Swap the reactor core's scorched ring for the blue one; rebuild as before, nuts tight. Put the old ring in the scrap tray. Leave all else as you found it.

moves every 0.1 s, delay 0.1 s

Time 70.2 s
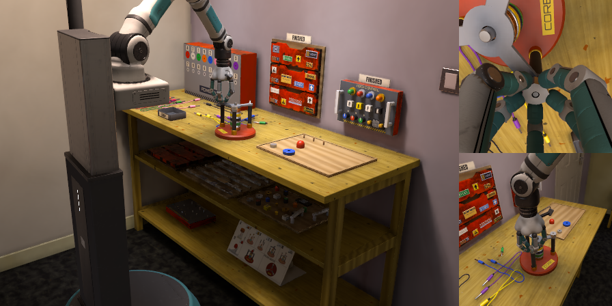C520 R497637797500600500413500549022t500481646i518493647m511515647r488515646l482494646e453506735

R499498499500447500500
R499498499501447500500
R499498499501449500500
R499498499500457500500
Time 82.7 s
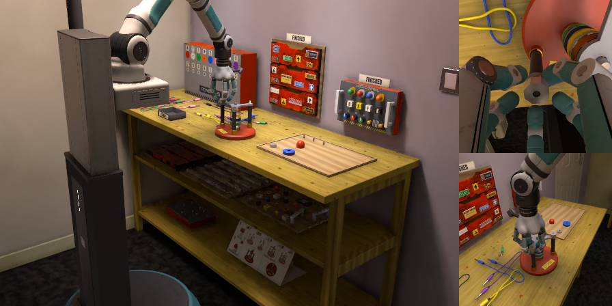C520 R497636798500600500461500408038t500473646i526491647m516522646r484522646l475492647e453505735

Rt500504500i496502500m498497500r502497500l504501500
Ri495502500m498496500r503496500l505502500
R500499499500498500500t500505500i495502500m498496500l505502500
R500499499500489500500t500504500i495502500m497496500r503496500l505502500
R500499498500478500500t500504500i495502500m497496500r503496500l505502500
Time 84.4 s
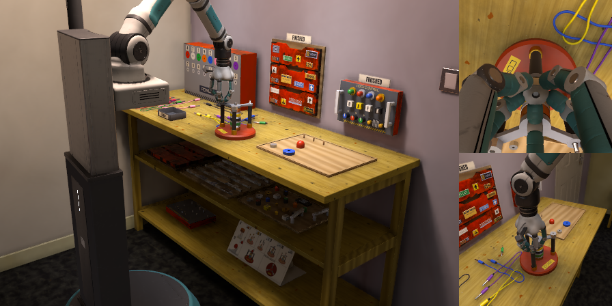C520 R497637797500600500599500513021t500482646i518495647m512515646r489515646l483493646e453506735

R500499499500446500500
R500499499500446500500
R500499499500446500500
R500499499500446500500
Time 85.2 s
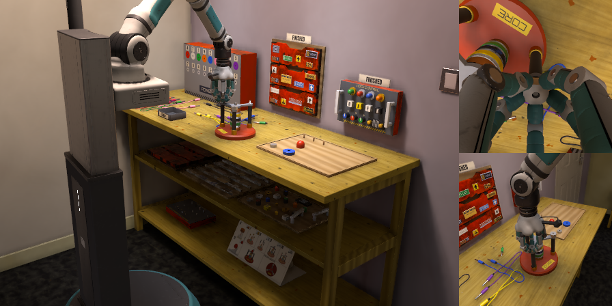C520 R497637797500600499485501599021t500482646i518495647m512515646r489515646l482494646e453506735

R499499499500446500500
R499499499500446500500
R499499499500446500500
R499499499500446500500
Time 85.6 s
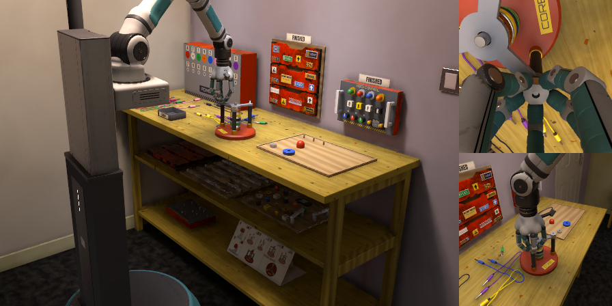C520 R497637797500600499419501559021t500482646i518495647m512515646r489515646l482494646e453506735

R499499498500446501500
R499499498500448501500
R499499498500457500500
R499499498501469500500
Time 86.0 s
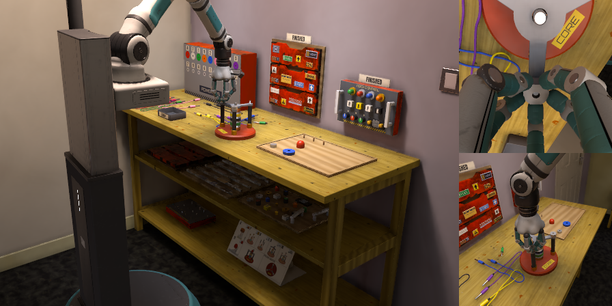C520 R497637797500600499401500485021t500482646i518495647m512515646r489515646l482494646e453506735

R499498498501483500500
R499497499i477505486m485484487r513482487
R499496499
hold
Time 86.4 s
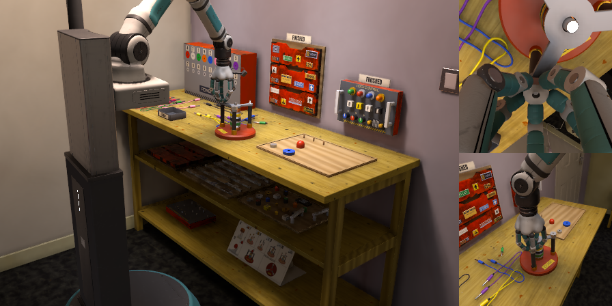C520 R497636797500600500410500456021t500482646i518495647m512515646r489515646l482494646e453505735

R500497498
hold
hold
hold
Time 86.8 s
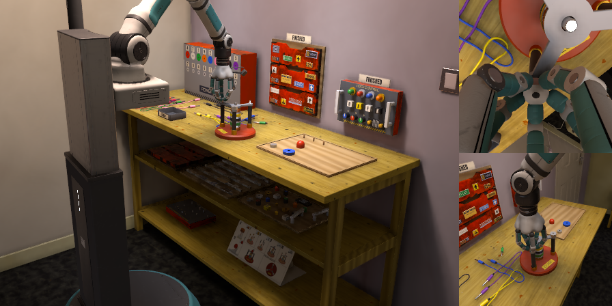C520 R497635797500600500410500457021t500482646i518495647m512515646r489515646l482494646e453505735

R499493499t500513493i478505487m485484488r512483488l520511488
R500486498500501500500t500512493i479505488m486486489r511484489l518511489
R505484495500507500500t500511494i481504489m487487490r511485490l517510490
R512486491500515500500t500510494r510486490l516510490
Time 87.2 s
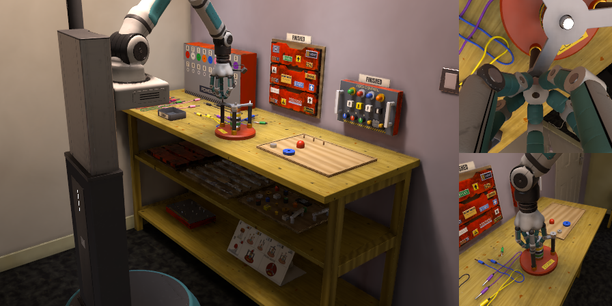C520 R497632797500600500409500458022t500482646i518495647m512516646r489515646l482494647e452504734

R524490484500525500500i482504490m488488491
R535492476500534500500t500510495r510486491l516509491
R545494469500541500500t500509495i483503491l515509491
R551496465500546500500m488489492r510487491
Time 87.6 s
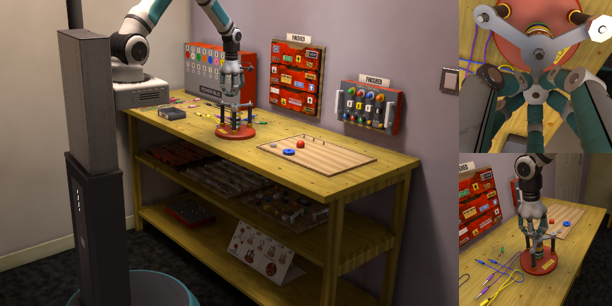C520 R509628790500600500400500498022t500482646i518495647m511516646r488515646l482494647e455502730

R554498463500547500500
R554499463500547500500m489489492
R554500464500548500500r509487491
R553503464499550500500
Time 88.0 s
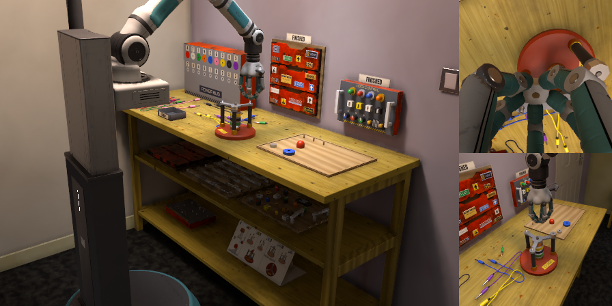C520 R532628775499600500422499563022t500482646i518495647m511516646r488516646l482494647e466505723

R552510465499552499500
R549517466499554499500
R543525470500556499500
R537533474500557499500
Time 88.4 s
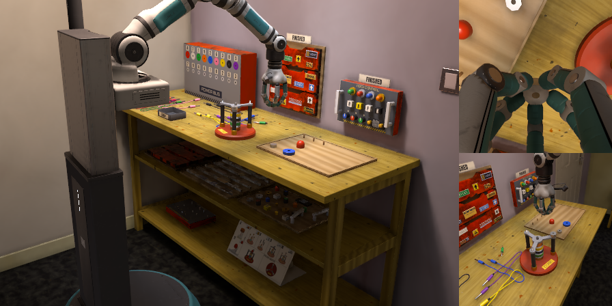C520 R554634760499600500489500599022t500482645i518495647m511516646r488516646l482494647e478514718

R529542480500556499500
R523548484500555499500
R515549489500550499500
R508547493500543499500
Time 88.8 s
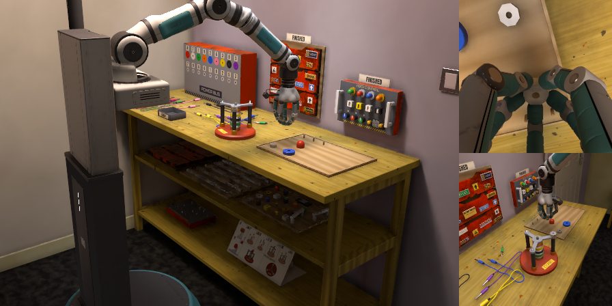C520 R566652752499600500565501576022t500482645i518495647m511516646r488516646l482494647e489530717

R503538497500532499500
R501528498501521499500
R499518499501511499500
R499512499t500508496i484503492
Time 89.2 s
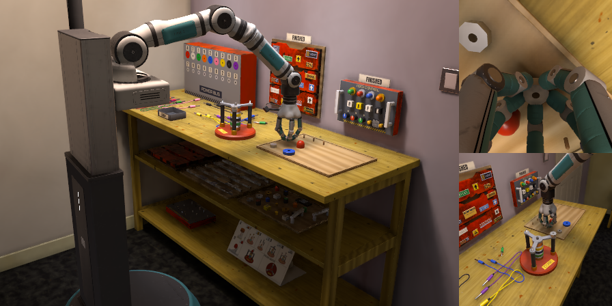C520 R567668751500600500590500543022t500482645i518495647m511516646r488516646l482494647e493542717

R499506500500500500500
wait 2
Rt500506497i488503494m491492494r507490494l511506494
Rt500502499i496501498m497497498r503497498l504502498
Rt500499500i501500500m501500500r500501500l499500500
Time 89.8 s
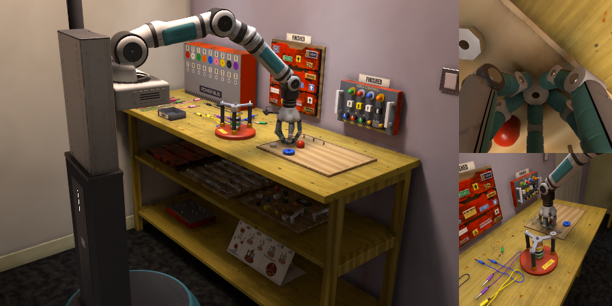C520 R567670751500600500591500542023t500482646i518495647m512516646r488516646l481494647e494545717

hold
Rt500499500m500501500r500500499
Ri501499500m500501500r499500500l499500500
Rt500497500i503499500m501503500r498502500l497499500
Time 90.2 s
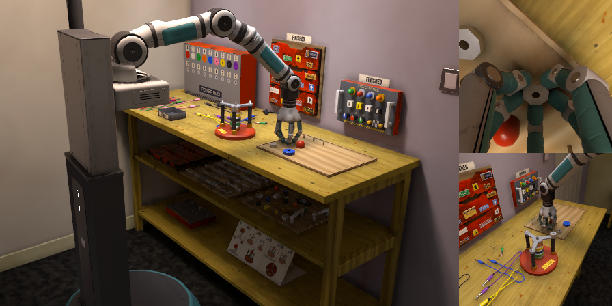C520 R567670751500600500591500542026t500480646i520495647m513518647r487517646l480493647e494545717

Rt500493500i508497499m504506499r496506500l492498499
Rt500492500i508497499r496507500l492498499
Ri506497500m503504500r497505500l494498500
Rl498499500
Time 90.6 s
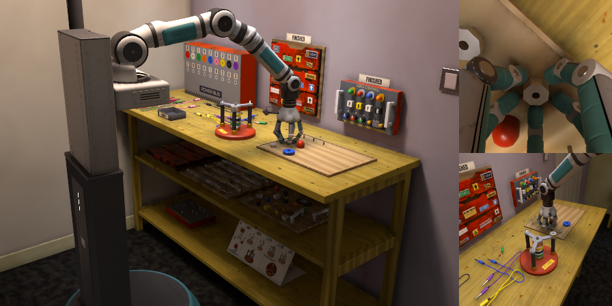C520 R567670751500600500591500542039t500473646i527492646m516522646r484522646l473491646e494545717

Ri501499500
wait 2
R500498499
hold
R499498499
hold
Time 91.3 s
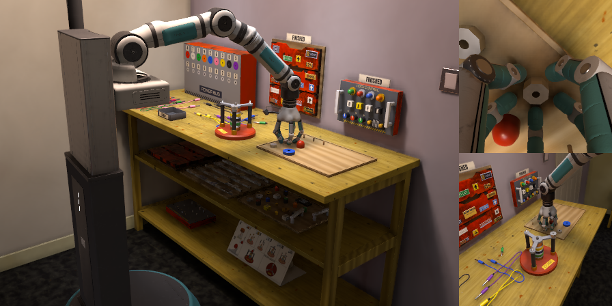C520 R567670751500600500591500542042t500471646i528491646m517523646r483524646l472491646e494545717

hold
hold
R500492499t500502500i497501500m499498500r502498500l502501500
R500485499i496501499m498497499r502497499l504501499
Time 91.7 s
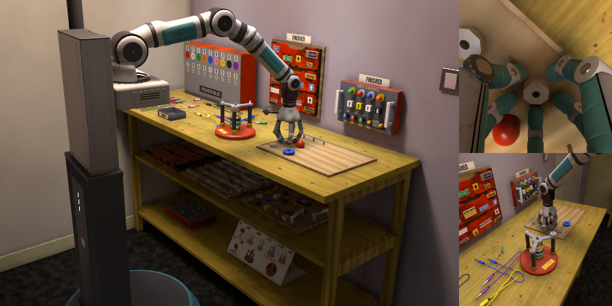C520 R567670751500600500591500542042t500471646i528491646m517523646r483524646l472491646e494545717

R499478499500503500500t500500501i499500500m500499500r500499500l501500500
R498474499500507500500t500500501i499500500m500499500r500499500l501500500
R498466500500518500500t500504499i494502498m496495498r504495498l506502498
R495461501500531500500t500501500i500500501m500500501r500500501l500500501
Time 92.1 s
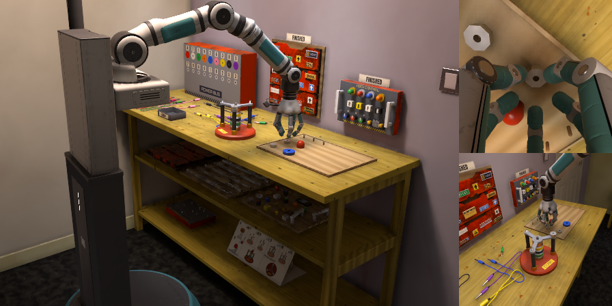C520 R567660751500600500594500535038t500472647i526492646m516521646r484522646l475492646e492538717

R488456502500542500500i501500501r500501501l499500501
R482455504500548500500m502502501
R476459506500550500500
R472466508500549501500
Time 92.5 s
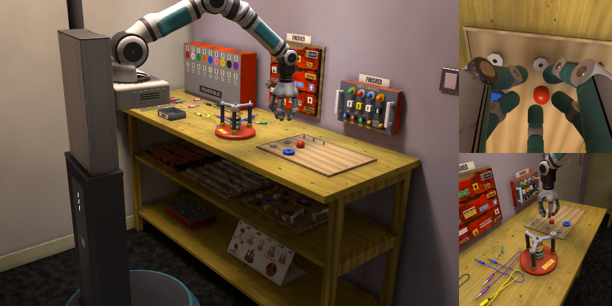C520 R562642753501600500596499473037t500473647i525492647m516521647r485521647l475492647e486524716

R467472509500548501500
R463477510500548500500
R460481511500548500500
R457485512500547500500
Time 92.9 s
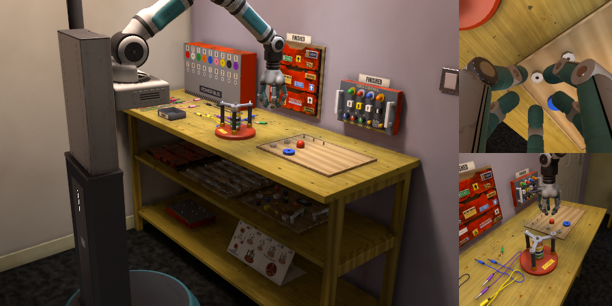C520 R547631757501600500555500417037t500473647i525492647m516521647r485522647l475492647e476510716

R454488512500547501500
R452491513501546500500
R451494513501545500500
R454496513500541501500
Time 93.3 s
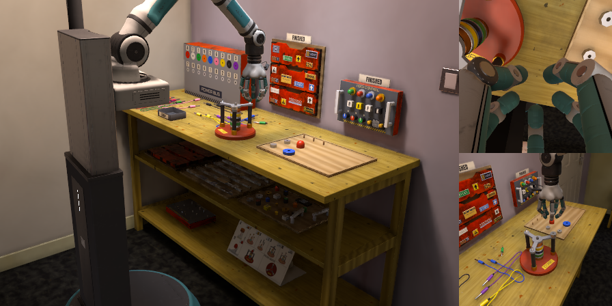C520 R528627764501600500491500400037t500473647i525492647m516521647r485522647l475492647e465500716

R459498511500535501500
R469499508500526500500
R479499504500518500500
R489499502500510501500
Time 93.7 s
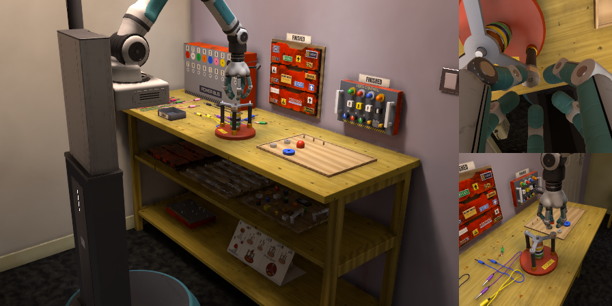C520 R512626768501600500447500415037t500473647i525492647m516521647r485522647l475492647e456495718

hold
hold
hold
R500500498
R500506498
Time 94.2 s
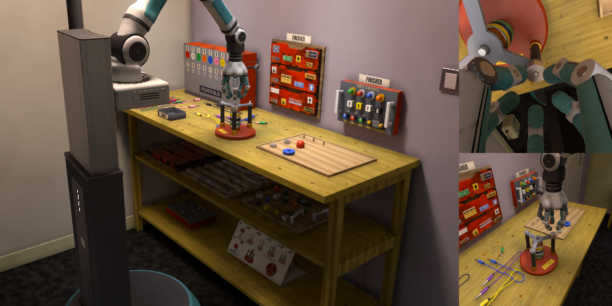C520 R510626769500600499442499418037t500473647i525492647m516521647r485522647l475492647e455495718

R500513499
R500519499
R499521499
R499518498
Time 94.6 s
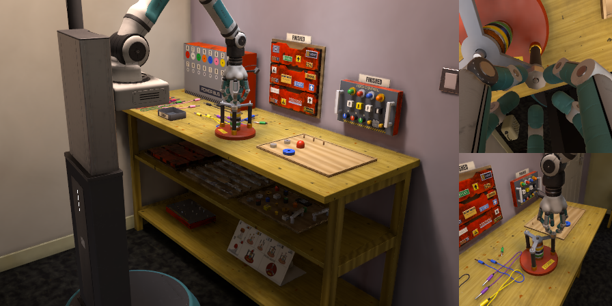C520 R510631769500600499442499418037t500473647i525492647m516521647r485522647l475492647e457497720

R499512498
R500506498
hold
hold
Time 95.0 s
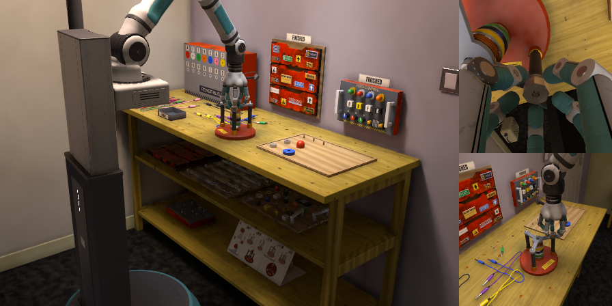C520 R510638769500600499442499418037t500473647i525492647m516521647r485522647l475492647e459500722

hold
Rt500504500i497501500m498498500r502497500l504501500
Rt500505500i495501500m497496500r503496500l505502500
Rt500505500i495502500r503496500l505502500
R499499499501499500500t500505500i495502500m497496500r503495500l506502500
